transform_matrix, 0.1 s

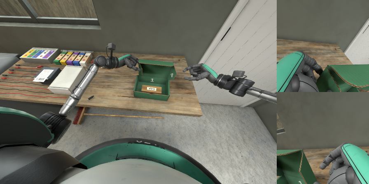R 494 -197 162, 7 86 -50, 96 7 27, 17, tips 15 25 124, 16 69 126, 6 43 74, -10 41 66, -22 39 59. L 528 66 157, -7 -86 -50, -100 7 1, 17, tips 15 -24 125, 15 -69 125, 6 -43 74, -10 -40 66, -21 -39 60. Base. Head 8 53. Camera 92 10 528, 56 8 -82, 14 -99 -1
right matrix: -0.268 0.960 0.074 0.494 0.497 0.072 0.865 -0.197 0.825 0.269 -0.497 0.162; gripper: 0.017; thumb: 0.015 0.025 0.124; index: 0.016 0.069 0.126; middle: 0.006 0.043 0.074; ring: -0.010 0.041 0.066; little: -0.022 0.039 0.059
left matrix: -0.032 -0.997 -0.066 0.528 -0.502 0.073 -0.862 0.066 0.864 0.006 -0.503 0.157; gripper: 0.017; thumb: 0.015 -0.024 0.125; index: 0.015 -0.069 0.125; middle: 0.006 -0.043 0.074; ring: -0.010 -0.040 0.066; little: -0.021 -0.039 0.060
base: 0.000 0.000 0.000
head: 0.138 0.925

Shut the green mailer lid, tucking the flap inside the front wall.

right matrix: -0.122 0.992 -0.021 0.519 0.487 0.079 0.870 -0.191 0.865 0.096 -0.492 0.162; thumb: 0.015 0.024 0.124; ring: -0.010 0.041 0.065; little: -0.021 0.039 0.059
left matrix: -0.032 -0.997 -0.066 0.528 -0.502 0.073 -0.862 0.066 0.865 0.005 -0.503 0.158; thumb: 0.015 -0.025 0.125; index: 0.015 -0.069 0.126
